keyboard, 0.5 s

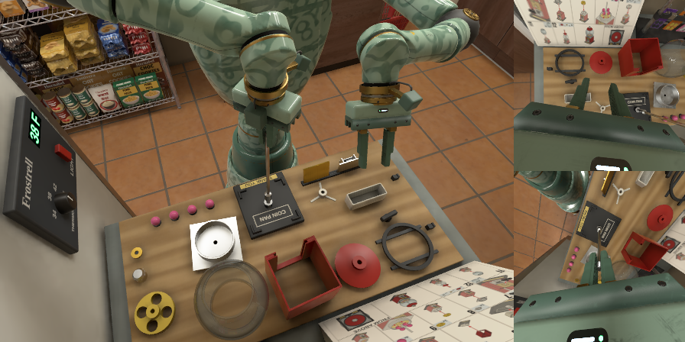R 2 482 391, 0 100 0, 84 0 -54, 7. L 218 530 366, 4 82 -57, -100 0 -8, 36. Base. Camera 792, -3 84 55, 100 4 0

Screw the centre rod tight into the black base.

R> d1 e18 x7
